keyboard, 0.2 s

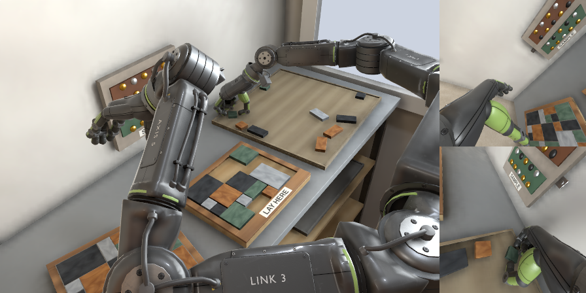R 3 691 1018, -4 100 -1, -100 -4 -4, 21, tips 17 22 106, 17 72 108, 7 43 74, -10 40 66, -22 39 60. L -187 426 530, -29 94 -15, 79 15 -59, 96, tips 15 12 123, 21 -106 124, 4 -106 125, -13 -107 122, -28 -104 102. Base. Camera 701, -3 63 78, 100 5 0

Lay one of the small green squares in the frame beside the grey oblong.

R> f1 x1 thumb 1 2 0 index 1 -2 0
